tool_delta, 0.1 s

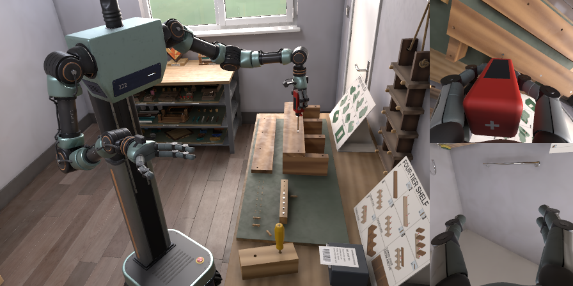R -161 474 721, 77 -1 -64, 64 10 76, 126, tips 0 -72 145, 12 71 147, -12 71 147. L 334 696 1473, 0 100 -3, -25 3 97, 35, tips 0 24 143, 12 -28 146, -12 -28 146. Base. Camera 1784, -5 51 86, 100 10 0

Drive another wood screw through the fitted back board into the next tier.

R500502502500500500500t500500500i500500500m500500500 L501501515500501501485t500468485i500530489m500529489 B500500500
